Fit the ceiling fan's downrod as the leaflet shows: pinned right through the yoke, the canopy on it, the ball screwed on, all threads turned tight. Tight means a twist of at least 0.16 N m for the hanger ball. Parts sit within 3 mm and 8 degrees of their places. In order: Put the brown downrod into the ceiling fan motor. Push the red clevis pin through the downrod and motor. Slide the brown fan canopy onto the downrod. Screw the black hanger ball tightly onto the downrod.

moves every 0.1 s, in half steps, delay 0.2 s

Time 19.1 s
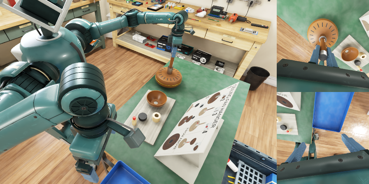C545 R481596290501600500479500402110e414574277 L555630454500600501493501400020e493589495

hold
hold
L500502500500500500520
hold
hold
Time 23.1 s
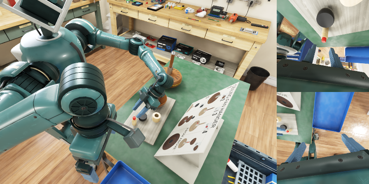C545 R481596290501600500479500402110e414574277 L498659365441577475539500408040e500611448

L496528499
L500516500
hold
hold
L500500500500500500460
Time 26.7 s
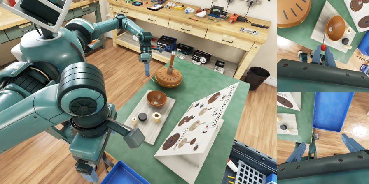C545 R481596290501600500479500402110e414574277 L518650435514586452471457415014e466604526

L525504582503510463500
L525502582503510463500
L524502580506510465500
L526504577508510465500
L529506569508508465500
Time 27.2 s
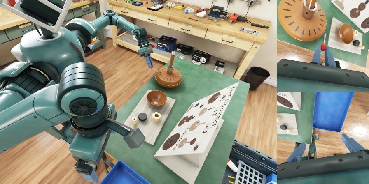C545 R481596290501600500479500402110e414574277 L525650457537579450450471418014e447601535

L536510548508508465500
L545512522508508467500
L548516500507504473500
L542514483506502481500
L524508485503502490500
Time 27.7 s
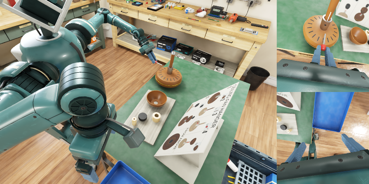C545 R481596290501600500479500402110e414574277 L535653470556567451438495422014e443601536

hold
hold
hold
L505502491
L508504483500502502500
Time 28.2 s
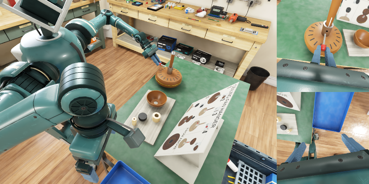C545 R481596290501600500479500402110e414574277 L539654467560564452437500422014e445602536

L510504485
L509500489
L509500493
L509500493
hold
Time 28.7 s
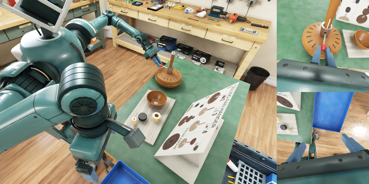C545 R481596290501600500479500402110e414574277 L541655464559564451436500423014e449603535

L507498493500500498500
hold
hold
L502498498
L496498502
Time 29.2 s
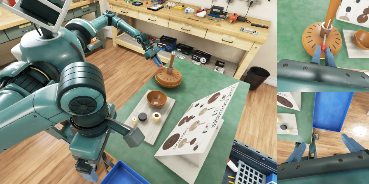C545 R481595290501600500479500402110e414574277 L541655464559565452437500423014e449603534

hold
L496500502
hold
hold
hold
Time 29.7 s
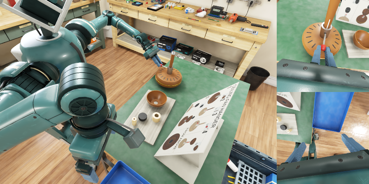C545 R481596290501600500479500402110e414574277 L540655464559564451436500423014e448603535

hold
L502500498
L505498495
L507498493
L507498493
hold
L504498498
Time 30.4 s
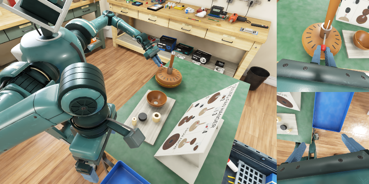C545 R481596290501600500479500402110e414574277 L541655464559564451436500423014e450603534

L502500498
hold
L502500498
L509500491
L518500484
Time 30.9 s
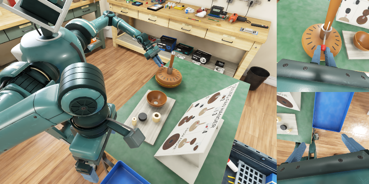C545 R481596290501600500479500402110e414574277 L542655463559564451437500423014e450604534

L522502481
L522502481
L520500481e525500491
L520500481
L518502484
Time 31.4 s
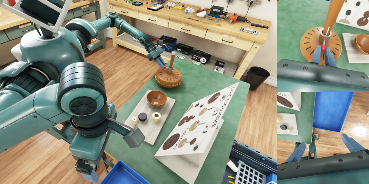C545 R481595290501600500479500402110e414574277 L547655460559565452437500423014e456605532

L522502481
hold
hold
hold
hold
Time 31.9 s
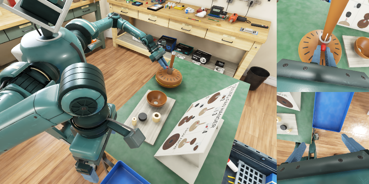C545 R481596290501600500479500402110e414574277 L550655457559564452437500423014e459605530

L501502496
L503502496
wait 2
L503504496500502500518
hold
L502504498500500500500
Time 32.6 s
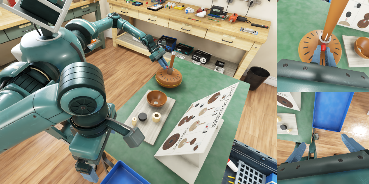C545 R481595290501600500479500402110e414574277 L550655457559564451436500423018e460605530

hold
L496496502
L485484512
L470468520
L453460512505500505500
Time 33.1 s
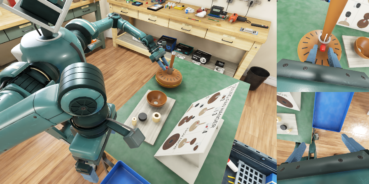C545 R481596290501600500479500402110e414574277 L549654457559564451436500423032e458605531

L446460489509500511500
L455480447516500516500
L465500412523500521500
L470512393525500525500
L472512395525500525500e610494428
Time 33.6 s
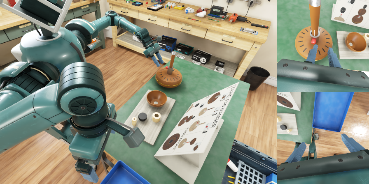C545 R481595290501600500479500402110e414574277 L537647449551576459436502423032e461604529

L470510393525500523500
L470510393525500523500
L470512395523500525500
L470510395523500525500
L471508397523502525500
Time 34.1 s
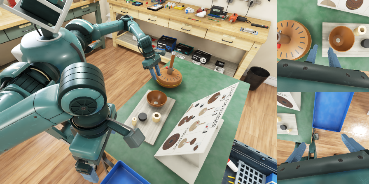C545 R481595290501600500479500402110e414574278 L530650421533592479436506424032e489602504

L471508397523502525500
L472516405523500523500
L473526419523500523500
L481538446518502518500
L490542471509502511500
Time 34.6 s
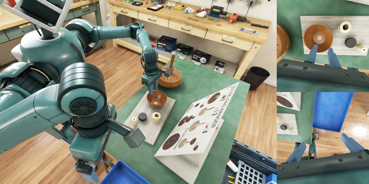C545 R481596290501600500479500402110e414574278 L522654396511599501434509426032e501600469

L497526490503500506500
L500510498
hold
hold
L500514500
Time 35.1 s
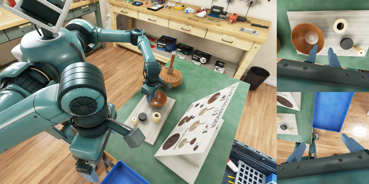C545 R481596290501600500479500402110e414574278 L521660392506600506433508426032e502603462

L500530498
L500540498502500500500
L500538498
L500532500
L500526502
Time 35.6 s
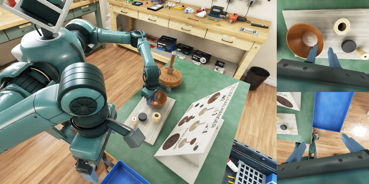C545 R481596290501600500479500402110e414574278 L520667391506600507433509426032e502607461

L500514500
hold
hold
hold
L500500500500500500468
hold
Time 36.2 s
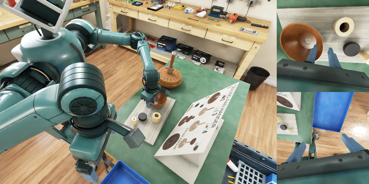C545 R481596290501600500479500402110e414574278 L520670392506600507433509426032e501608461

hold
hold
hold
hold
L500486500
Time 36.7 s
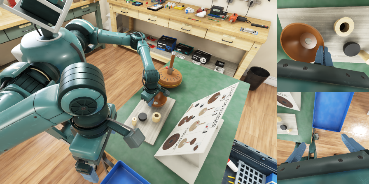C545 R481596290501600500479500402110e414574278 L520670392506600507433509426002e501608461

L500464500
L500436500e502460502
L500412502
L505398507500498498500
L508396515500496500500
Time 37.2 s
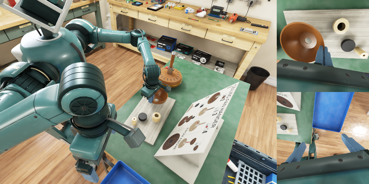C545 R481595290501600500479500402110e414574277 L520658392506600507433509426002e502601462

L515396526500494500500
L523400537500490500500
L526404545500486500500
L529408551500486500500e486438530
L529410551500486500500e479426529
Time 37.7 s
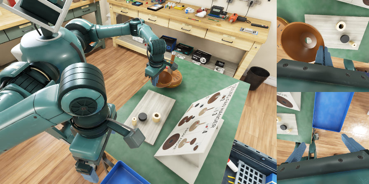C545 R481596290501600500479500402110e414574277 L525631400506600506439508421002e500588467

L529410551500486500500e477428523
L531414554502486500500e474434519
L536422562502484500500e472438520
L544444573500484500500e475456525
L549472584500486500500e484484534
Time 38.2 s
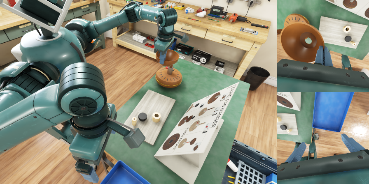C545 R481595290501600500479500402110e414574277 L534608414504600507451508413002e494570474

L552498590500488500500
L551518586502490498500
L544526575502490498500
L533524554
L521514536502496500500
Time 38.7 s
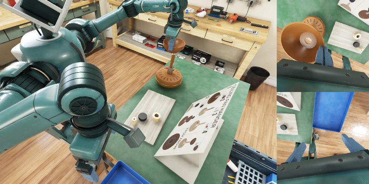C545 R481596290501600500479500402110e414574277 L547608436503600507460508409002e492571483

hold
L502500502
hold
hold
L502510500500500498500
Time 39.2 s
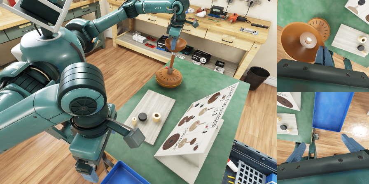C545 R481596290501600500479500402110e414574277 L550609441503600508462509408002e492572485

L502520498498500498500
L502524498
L500526500
L500540500
L500558500
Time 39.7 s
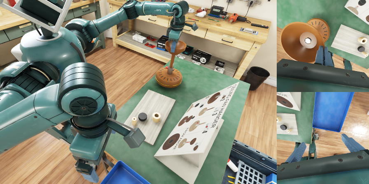C545 R481596290501600500479500402110e414574277 L550615441504600507462508408002e493574486

L500572502
L500578502
L500572502
L500564500
L498548500
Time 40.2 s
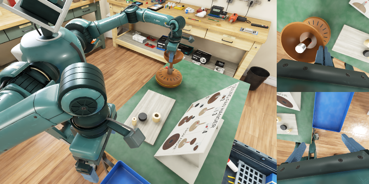C545 R481596290501600500479500402110e414574277 L550633441504600507462508408002e494582490

L498532500e500504502
L500514500e498500502
hold
hold
hold
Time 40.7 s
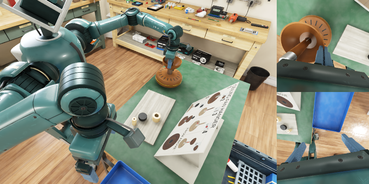C545 R481595290501600500479500402110e414574277 L550641441504600507462508408002e494585490

L500502500500500500522
hold
hold
hold
hold
hold
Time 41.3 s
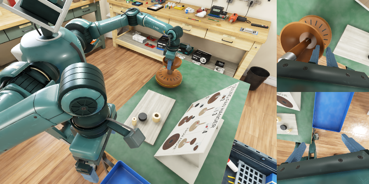C545 R481596290501600500479500402110e414574277 L550641441504600508462509408024e494585490

L500488500
L500466498
L492448487498498500540
L482438470498492500540
L469460449498486500540
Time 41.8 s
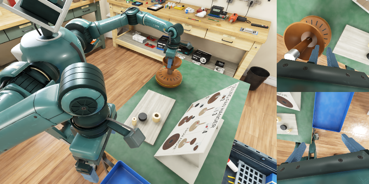C545 R481596290501600500479500402110e414574277 L549635440504600507463508408028e494582490

L458500427498478500533
L451532418498474500500
L449542414496474501500e512502464
L449542416496474501500
L449540416496472501500
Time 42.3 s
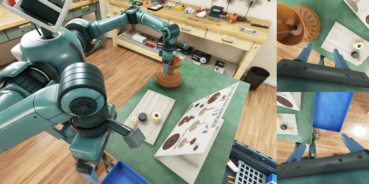C545 R481596290501600500479500402110e414574277 L538635421503600505481506402070e496580482

L449542414496472501500
L451540414496474502500
L449540414496474502500
L449540416496472501500
L449542416498472500500
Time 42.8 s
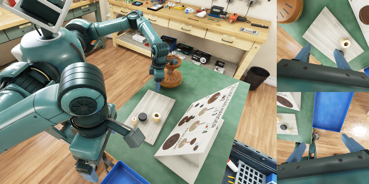C545 R481596290501600500479500402110e414574278 L524646398502600503506503400070e499583468

L451542416496474502500
L453546419496474502500
L456552427496472501500
L467554444498476500500
L482550468498484500500
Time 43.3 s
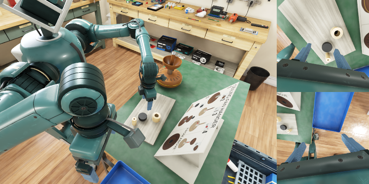C545 R481596290501600500479500402110e414574278 L511658377501600501531501405070e500589450

L492538487498492500500
hold
L500504500
hold
hold
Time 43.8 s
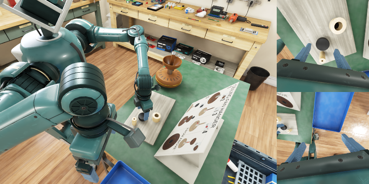C545 R481596290501600500479500402110e414574278 L508666372501600500539500408070e500593445

L502514502
L502530504500500502500
L502538502
L500540500
L500534500
L500524502
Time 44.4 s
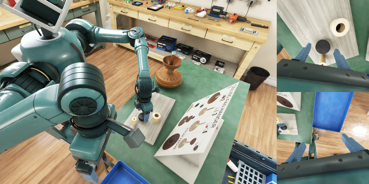C545 R481596290501600500479500402110e414574278 L509671373500600500539500408070e500596445

L500514502
hold
hold
hold
L502498500500500500460
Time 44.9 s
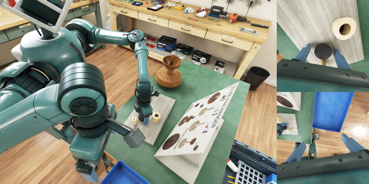C545 R481596290501600500479500402110e414574278 L509677373500600500538500408070e500599445

L502498500500500500460
L500500500500500500460
L498500500500500500460
L500500500500500500460
L500500500500500500490
L500488500500500500490
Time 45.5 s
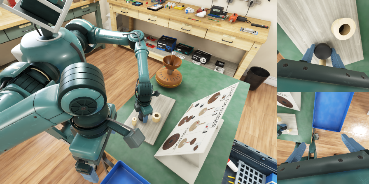C545 R481596290501600500479500402110e414574278 L509677373500600500538500408047e500599445

L500468498500500500490
L500440500
L500416502
L505404511500496500500
L513408527500488500500e498446529
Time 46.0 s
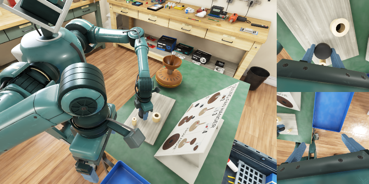C545 R481596290501600500479500402110e414574278 L509668373500600500539500408047e500595445

L524420545500478500500e497450543
L534434560500470502500
L539444570500466502500
L542446573500464500500
L542446573500462500500
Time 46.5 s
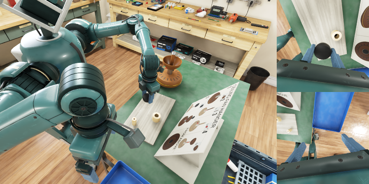C545 R481596290501600500479500402110e414574277 L516645386500600500557500418047e499581459

L542446573502462502500
L542446573502464502500
L544444575500464500500
L542446573500464500500
L542446573500464500500
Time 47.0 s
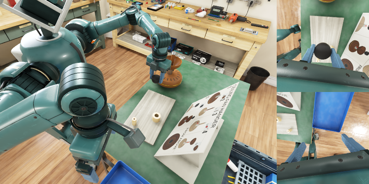C545 R481596290501600500479500402110e414574277 L527632404500600500580500440047e497576471

L542448573502464500500
L542446573502466500500
L541448571500466500500
L542448573500464500500
L542458575500464500500
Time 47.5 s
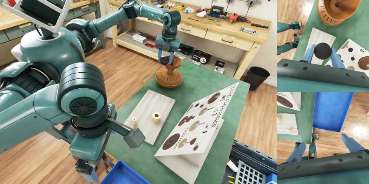C545 R481596290501600500479500402110e414574277 L539615425500600500596500473047e492571483

L542474575500464500500
L544494577502468500500
L546516579502470500500e496506517
L541530571500476500500
L531528554500482500500
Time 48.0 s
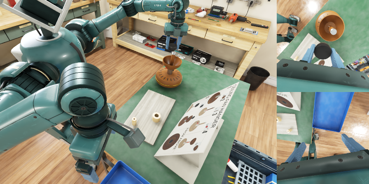C545 R481595290501600500479500402110e414574277 L551611446499600500600501504047e490571488

L518520534502490500500
L508508513502496498500
hold
hold
L500510498
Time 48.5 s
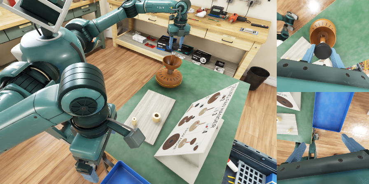C545 R481596290501600500479500402110e414574277 L556615454500600501599500514047e491573490

L500520498500500502500
L500524500
L500520500
L500518500
L500516500
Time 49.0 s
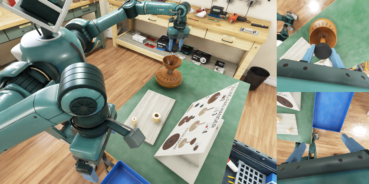C545 R481596290501600500479500402110e414574277 L556619454499600501599501513047e491575491

L500510500
hold
hold
L500506500498544500505
L500506500500590500500
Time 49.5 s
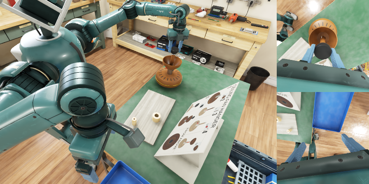C545 R481595290501600500479500402110e414574277 L555621454500600501599500513047e491575491

L500506500500606500500
L500506500500610500500
L500506500500610498500
L500506500500610498500
L500506500500610498500
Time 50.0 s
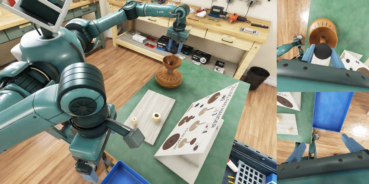C545 R481596290501600500479500402110e414574277 L555621454500600500578500437047e491577492

L502506500500610498500e502502500
L502506500500608498500
L502506500500608498500
L500506500500610498500
L500506500500610498500
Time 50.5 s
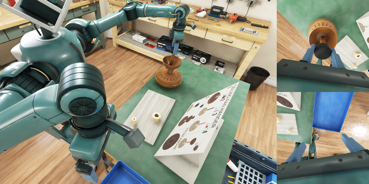C545 R481596290501600500479500402110e414574277 L555621454500600500479500402047e492579492

L500506500500610498500
L500506500500610500500
L502506500500608500500
L502506500500610498500e502502500
L500506500500610498500
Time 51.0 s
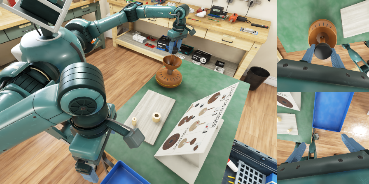C545 R481595290501600500479500402110e414574277 L555621454500600500406500466047e492581492

L500506502500610498500
L502506502500608498500
L502506500500610498500
L502506500500608498500
L502506500500610498500
